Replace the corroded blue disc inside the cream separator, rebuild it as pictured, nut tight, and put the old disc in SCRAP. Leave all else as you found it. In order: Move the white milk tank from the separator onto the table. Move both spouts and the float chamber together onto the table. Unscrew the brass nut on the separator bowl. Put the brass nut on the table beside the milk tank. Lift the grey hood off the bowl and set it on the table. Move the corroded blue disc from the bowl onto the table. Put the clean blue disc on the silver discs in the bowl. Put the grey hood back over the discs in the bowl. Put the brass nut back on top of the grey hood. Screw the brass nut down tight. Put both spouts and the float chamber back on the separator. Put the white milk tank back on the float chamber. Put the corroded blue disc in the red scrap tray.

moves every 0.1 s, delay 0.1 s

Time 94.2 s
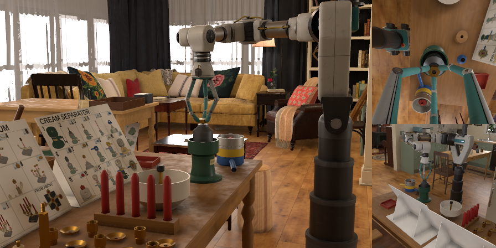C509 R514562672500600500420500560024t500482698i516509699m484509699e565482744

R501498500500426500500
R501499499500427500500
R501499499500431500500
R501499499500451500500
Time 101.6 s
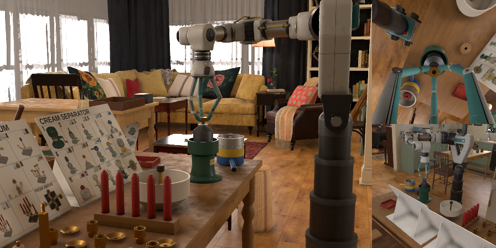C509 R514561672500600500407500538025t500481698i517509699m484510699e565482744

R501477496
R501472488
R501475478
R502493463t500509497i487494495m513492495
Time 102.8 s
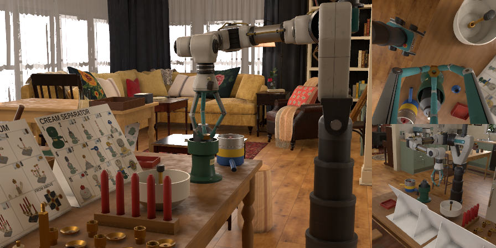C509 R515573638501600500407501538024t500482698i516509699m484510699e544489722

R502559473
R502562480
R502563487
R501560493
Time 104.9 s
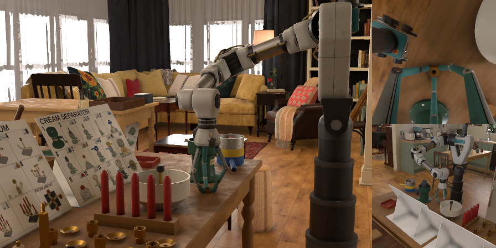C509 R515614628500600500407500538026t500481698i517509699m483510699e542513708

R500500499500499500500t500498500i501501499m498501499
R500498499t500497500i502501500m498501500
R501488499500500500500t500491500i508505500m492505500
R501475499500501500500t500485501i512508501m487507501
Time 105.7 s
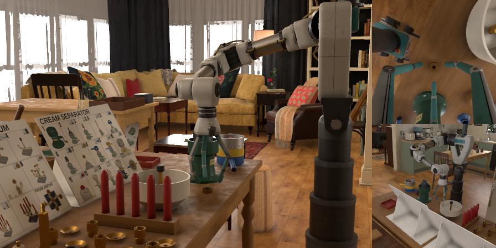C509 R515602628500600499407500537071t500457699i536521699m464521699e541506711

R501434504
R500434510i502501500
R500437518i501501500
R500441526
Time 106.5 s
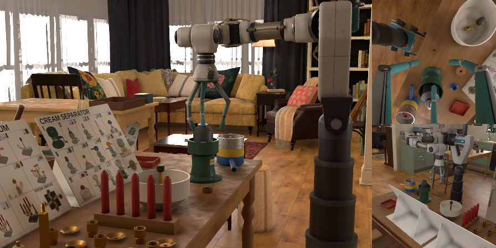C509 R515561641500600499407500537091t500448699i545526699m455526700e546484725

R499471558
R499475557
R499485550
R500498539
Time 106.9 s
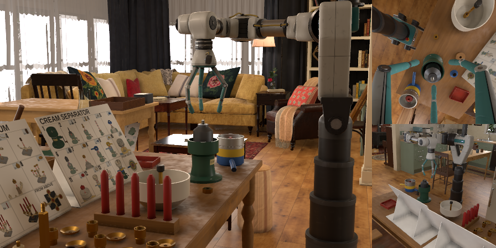C509 R514551661500600499407501537091t500448699i545526699m455526700e559479738

R500520524
R500540512e510516508
R500554503
R500558501
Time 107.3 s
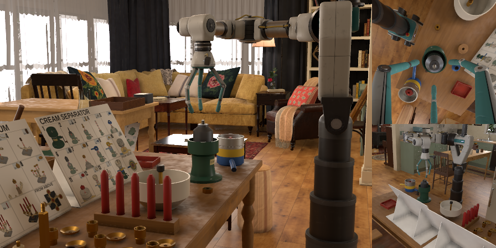C509 R514555672501600499407501537091t500448699i545526699m455526700e566482744

R501551499
R502539499
R501522498
hold
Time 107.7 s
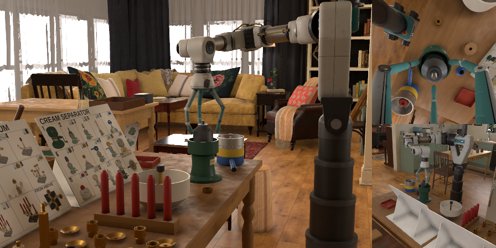C509 R514573672501600499407501537091t500448699i545526699m455526700e565490743

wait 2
R501499499
hold
Rt500506500i495497500m505497500
Rt500511500i490494500m510495500
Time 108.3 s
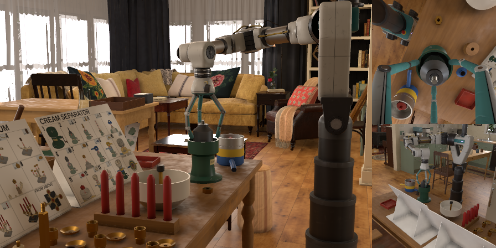C509 R514576672500600499407501537091t500448699i545526699m455526700e565491743

Rt500512500i490494500m510494500
Rt500512500i490494500m510494500
Rt500506500i499500500m510494500
Rt500501500i499499500m501499500
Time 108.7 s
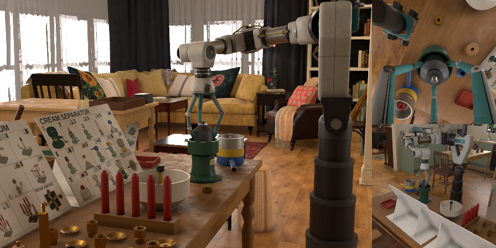C509 R514576672501600499407501537068t500460700i537521700m467519700e565491743

Rt500507498i490494498m508495498
Rt500514497i481489496m516491496
Rt500519496i476486494m521488494
hold
R501492499t500517497
R501481499m520488495
R501463498
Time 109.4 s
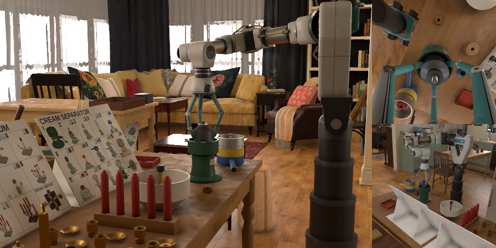C509 R514575673501600499407501537065t500461699i536521699m468519699e566491743

R501446498
R501434498
R500430499501501500500e502466502
R498438502
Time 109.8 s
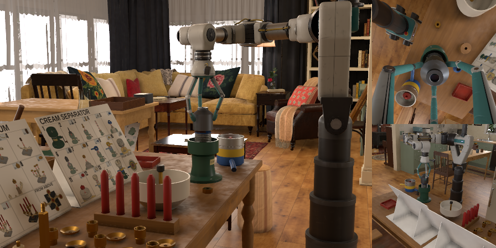C509 R514558672500600499407500537065t500461699i536521699m468519699e566484744

R493453509i478485495
R485476519500500500500
R475499531
R468517540
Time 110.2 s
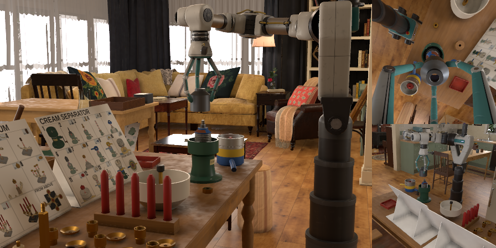C509 R511544677500600500407500538065t500461699i536521699m468519699e567476745

R465527544
R464532545
R465535544
R468540541
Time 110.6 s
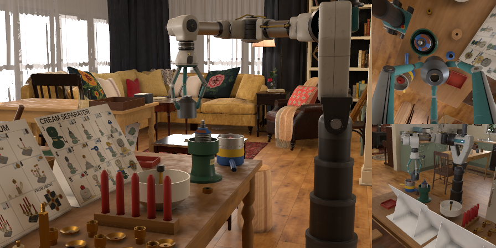C509 R498554692501600499407501538065t500461699i536521699m468519699e569480746

R472546536
R478553528
R484559520
R490563511e494526493
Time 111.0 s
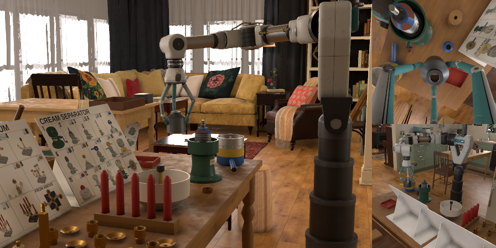C509 R489571704501600499407501538065t500461699i536521699m468519699e567488745

R496565505
R499563501
R501559499
R501548499
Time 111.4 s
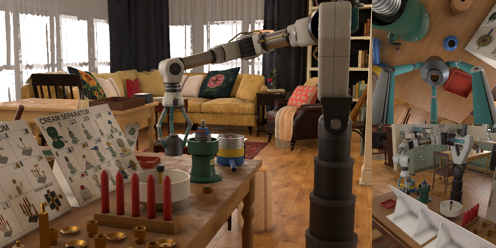C509 R487594707501600500407501538065t500461699i536521699m468519699e565497742

R501534499
R501519499
hold
hold
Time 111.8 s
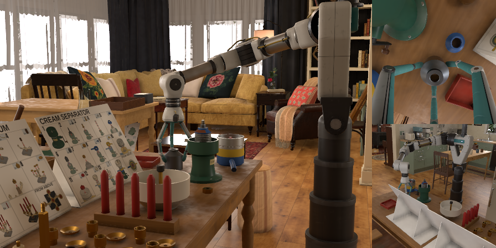C509 R487606707500600500407500538065t500461699i536521699m468519699e564504740

hold
hold
Ri478484495
hold
R501497498
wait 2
R501498499t500509499i489492498m510494498
R501498499501499500500t500501500i499500500m500500501
Rt500499500i501500500m499500500
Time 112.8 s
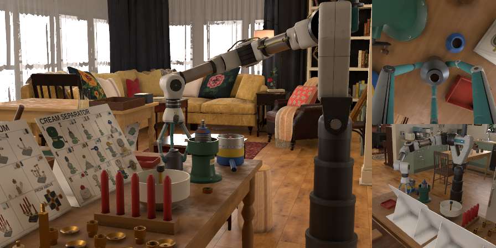C509 R487606707500600500407500538066t500461699i536520699m468519699e564504740

Rt500499500i501501500m499501500
R501499499500499500500t500498500i501501500m499501499
R501497499t500498500i502501500m498501500
R501486499t500492500i507504500m491505500
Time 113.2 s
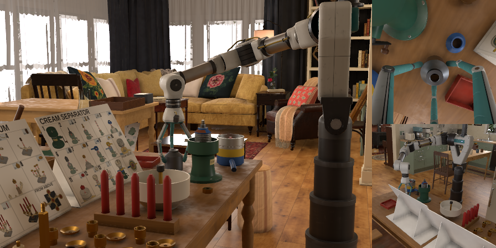C509 R487606707500600500407500537070t500459699i538522700m466520700e564504740

R501472499500501500500t500491500i507504500m490505500
R501454498i504502500
R502441496
R505432492500501500500
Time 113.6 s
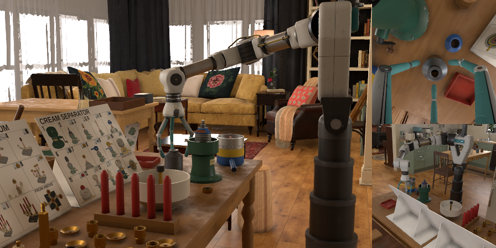C509 R487599707500600500407500537089t500450699i545526700m456525699e565501742

R510430488
R516433480
R521437474e506472507
R526444465
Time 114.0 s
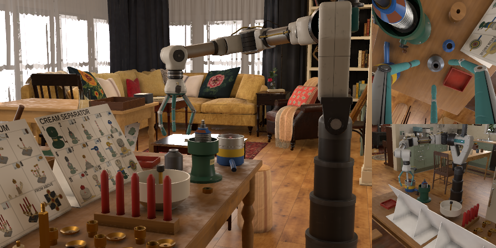C509 R490576703499600500407499538089t500449699i545526700m456525699e568491745

R531451460
R533462458
R532470459
R526480467
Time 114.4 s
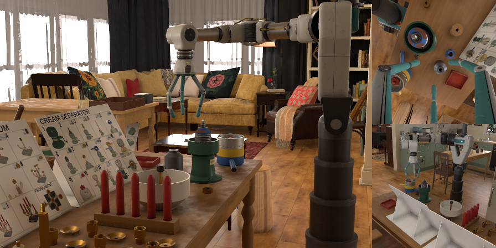C509 R500557689499600500407499538089t500449699i545526700m456525699e569482746

R520487474
R521495473
R524503469
R523520469
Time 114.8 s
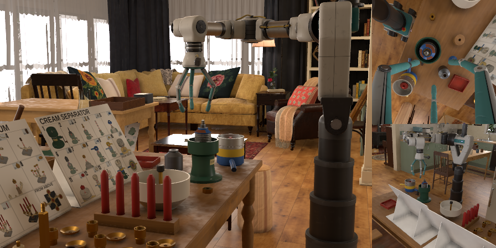C509 R507554681500600500407499538089t500449699i545526700m456525699e568481745

R518536475e495515496
R511542486
R506537493
R503523498
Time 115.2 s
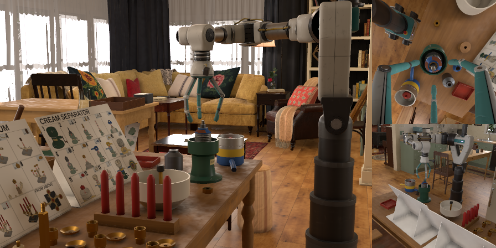C509 R513563672500600500407500538089t500449699i545526700m456525699e565485744

hold
R500502499
hold
hold
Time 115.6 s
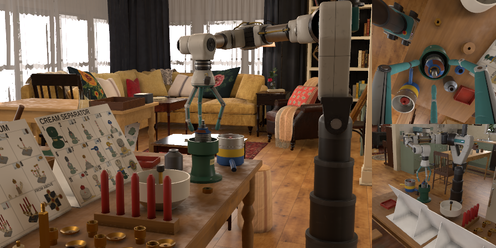C509 R514569672500600500407500538089t500449699i545526700m456525699e565488744

hold
Rt500506500i495497500m505497500
Rt500511500i490495500m510495500
Rt500512500i490494500m511494500
Rt500512500i490494500m510494500
Rt500512500i490494500m510494500
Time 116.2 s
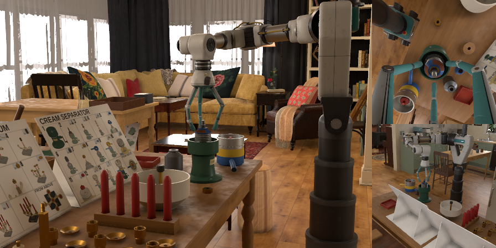C509 R514569672500600500407500538069t500460699i536521700m465521699e565488744

Rt500512500i489494500m510494500
Rt500512500i489494500m510494500
Rt500512500i489494500m510494500
Rt500511500i489494500m510494500
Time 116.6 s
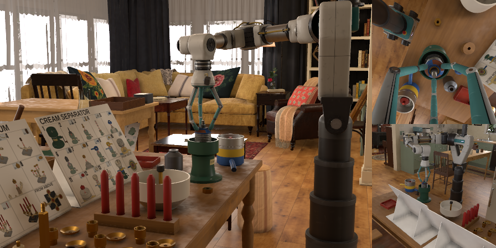C509 R514569672500600500407500538039t500476699i523513700m477513699e565488744

Rt500502499i497497498m502499499
Rt500506497i491494496m508495496
Rt500511495i485490493m514492494
R501493499t500508497i488493496m510495496
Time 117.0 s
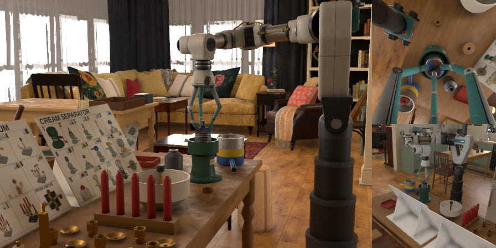C509 R514569672500600500407500538032t500479699i520512700m481511699e565488744

R501483499
R500467499m509494497
R500451498
R501446500
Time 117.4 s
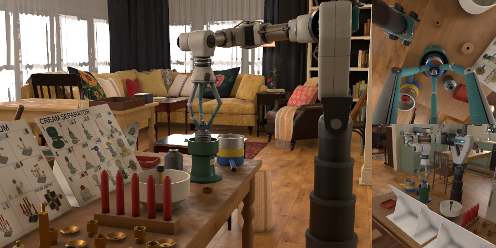C509 R514565672500600500407500538031t500479699i520512699m481511699e565486744

R500451503
R499468511
R496490521
R493510533
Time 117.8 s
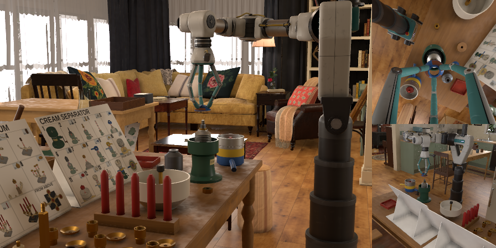C509 R514549674500600500407500538031t500479699i520512699m481511699e566479745

R491526542
R490533548e528512518
R490537551
R489536551
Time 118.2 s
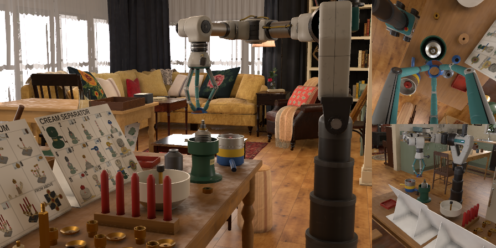C509 R511555687500600500407500538031t500479699i520512699m481511699e573482749

R489537551
R490537551
R490537551
R489537551
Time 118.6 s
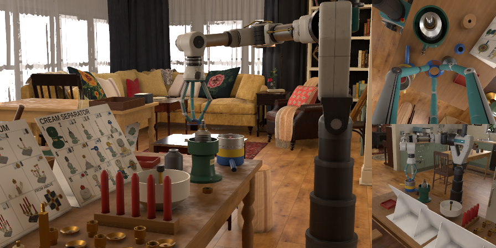C509 R507568705501600500407501538031t500479699i520512699m481511699e581486753

R489537552
R490538550
R490540548
R492545542
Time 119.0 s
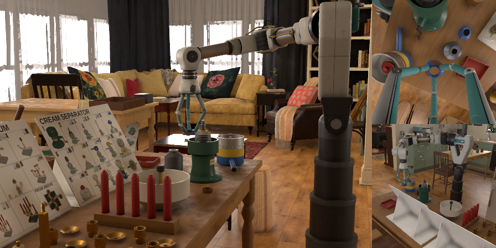C509 R503581723501600500407501538031t500479699i520512699m481511699e584492754

R493551535t500509498i487492496m511493497
R495554524t500510497i486491495m512492496
R497553514t500511497i484490494m514491495e492521492
R499544506
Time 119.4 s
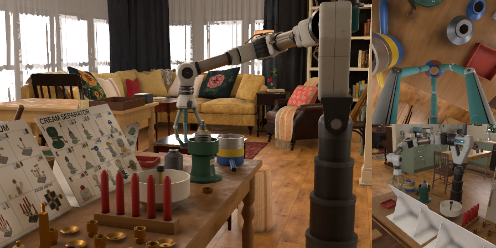C509 R500599736501600499407501538031t500479699i520511699m481511699e583499753

R501531501
R501517499t500509498i487492496m511493497
R501507499t500507499i489494497m509494498
hold
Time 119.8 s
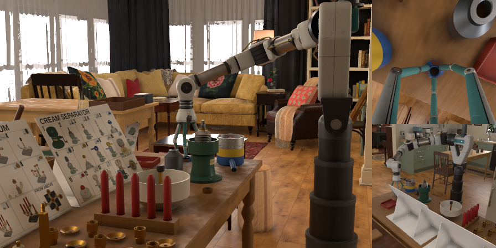C509 R500612738500600500407500538031t500479699i520511699m481511699e581503751

Rt500508498m509495497
hold
hold
Rt500504499i495497499m505497499
R501499499500499500500t500499500i500499500m500500501
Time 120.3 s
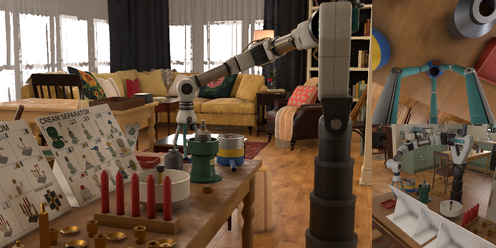C509 R499612738500600500407500538031t500479699i519512699m481511699e581504751

Ri501500500m499500500
R501499499500499500500t500498500i501501500m499501500
R501498499500499500500t500498500i502501500m498501500
R500496499t500497500i502501500m497501500
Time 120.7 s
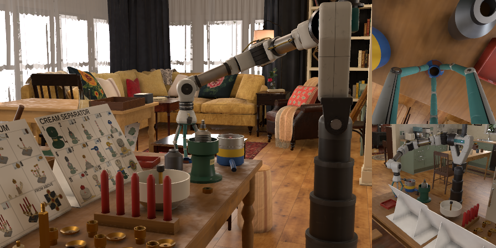C509 R500612738500600500407500537035t500477699i521512700m479511699e581504751

R501487499t500492500i507504500m493504500
R500475498500501500500i505503500
R499459494t500495500i504502500m496503500
R496448489
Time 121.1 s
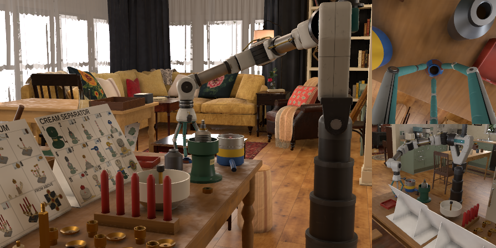C509 R499609738500600500407500537049t500469699i527516700m473515700e581502751

R490446477
R484452464
R478467452
R473480445
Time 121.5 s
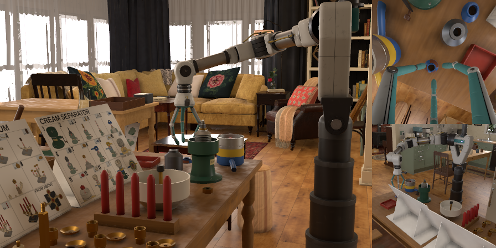C509 R496592732500600500407500537052t500468699i528516700m472516700e580496752

R472491442
R471496441
R471499440e461502470
R471501440
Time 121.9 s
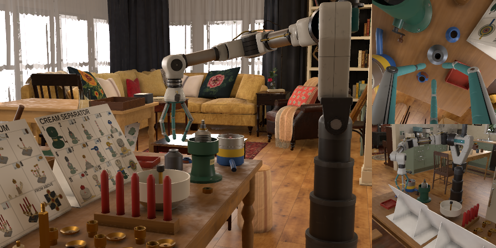C509 R486588711500600500407500537052t500468699i528516700m472516700e564496742

R473508442
R475519447
R481534459
R487545472
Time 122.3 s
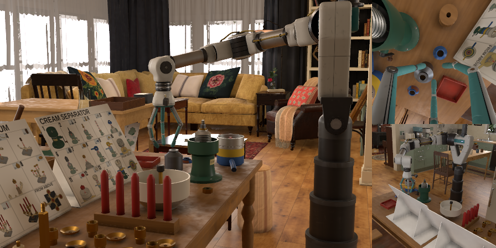C509 R477590694501600500407501537052t500468699i528516700m472516700e554497732

R494545485
R498537493
R500521497
R501509499
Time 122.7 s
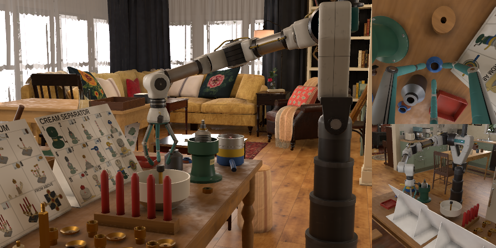C509 R473605686501600500407501537052t500468699i528516700m472516700e549506724

hold
hold
hold
R500503499
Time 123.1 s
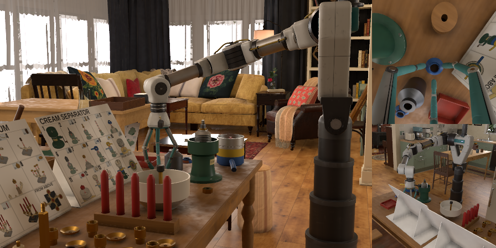C509 R473608686500600500407500537052t500468699i528516700m472516700e550507724

R500508498
R501511498
R501510498
R501506499
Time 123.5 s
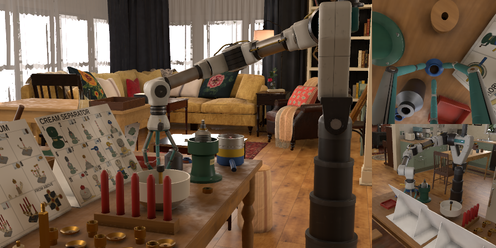C509 R473611686500600500407500537052t500468699i528516700m472516700e549508723

hold
hold
hold
Rt500502500i497499500m503499500
Rt500508500i492496500m508496500
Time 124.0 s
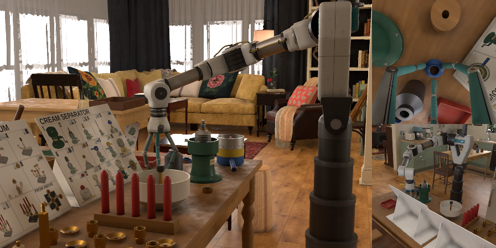C509 R473612686500600500407500537052t500468699i528516700m472516700e549509722

Rt500512500i489494500m511494500
Rt500512500i489494500m511494500
Rt500511500i490494500m510494500
Rt500503499i495496498m505497498
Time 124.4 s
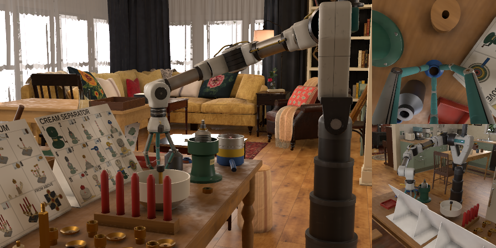C509 R473612686500600500407500537032t500478700i519512701m481511701e549509722

Rt500507496i489493494m512493494
Rt500511495i484490493m516491493
R501497498i484492494m515491494
R501487498
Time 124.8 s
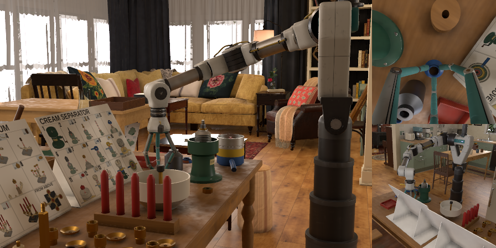C509 R473612686500600500407500537030t500478699i519511699m482511699e549509722

R501474499m514491495
R502456498
R505443498
R511435496
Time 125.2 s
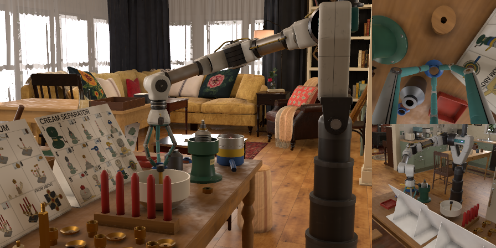C509 R474603686500600500407500537030t500478699i519511699m482511699e550506725

R516433494
R523435491
R529438488
R536442486
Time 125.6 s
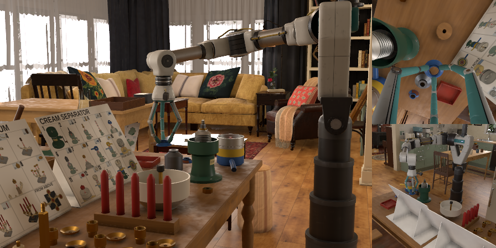C509 R479581684499600500407499537030t500479699i519511699m482511699e553495731

R541445485
R545448484
R547450483e517475516
R547451483
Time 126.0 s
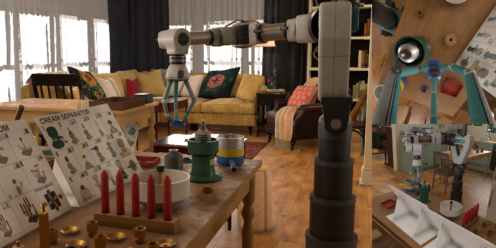C509 R493562679499600500407499537030t500479699i519511699m482511699e559486738

R546453483
R543459484
R537469486
R527490490
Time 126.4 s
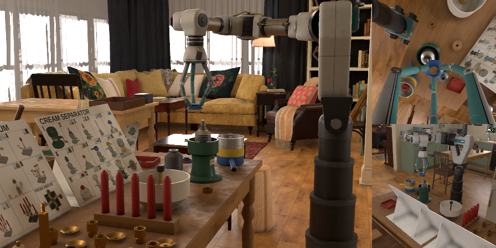C509 R508547674499600500407499537030t500479699i519511699m482511699e564478743

R516513493
R508537496
R503551498
R502550499
